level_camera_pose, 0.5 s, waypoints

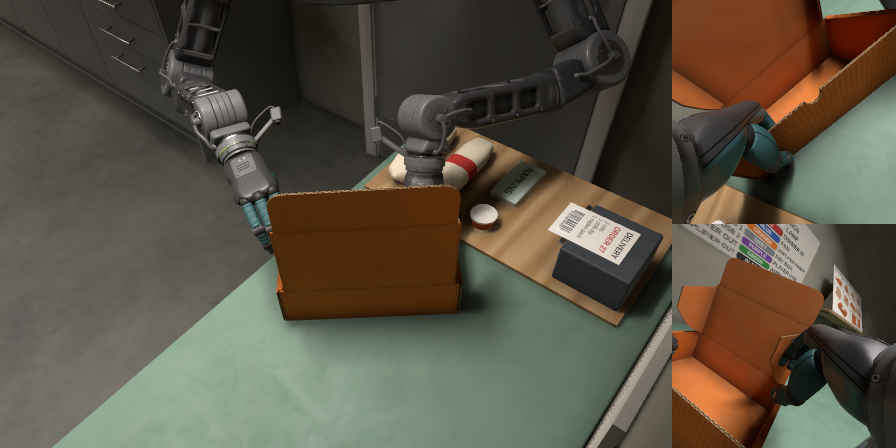R -130 654 578, 33 83 -45, 20 -53 -83, 39, tips 15 19 125, 21 71 125, 4 74 126, -12 74 121. L 67 771 643, 0 100 4, 13 -4 99, 0, tips 16 -37 124, 21 -49 125, 5 -48 123, -13 -47 122. Base. Camera 1608, -6 74 67, 100 8 0
R467664394533583455520447417039t500500500i500500500m500500500r500500500 L517693411500600504513496599000t500500500i500500500m500500500r500500500 B500500500

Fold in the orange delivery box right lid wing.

R450656392549585480516469406040i500503501m500500501 L517695412501600505513495599000t504465482i497521489m499504497r500500499
